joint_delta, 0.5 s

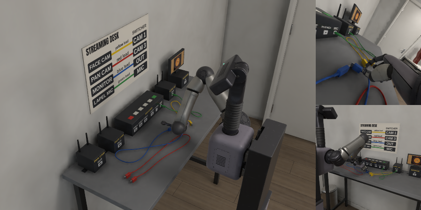R joints 129 22 32 132 82 94 14, 393 -216 27, 34 -30 -89, -11 -95 29, 0, tips 18 42 101, 18 67 105, 4 34 54, -8 32 49. Torso joints 756. Base. Camera -260 1089 1164, 43 -71 -56, -85 -52 0

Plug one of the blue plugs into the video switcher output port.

R477498484500470484519500t500500500i500500500m500500500r500500500 B500500500
